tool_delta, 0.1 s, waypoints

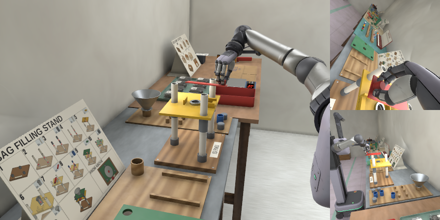R 207 317 1077, -16 98 -14, -68 -21 -70, 12, tips 14 25 105, 21 51 105, 6 49 106, -8 36 47. Base. Camera 617, 0 37 93, 100 1 0

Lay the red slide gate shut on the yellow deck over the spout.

R504475541501501496488t500517495i498493498m499491496r500499501 B500500500
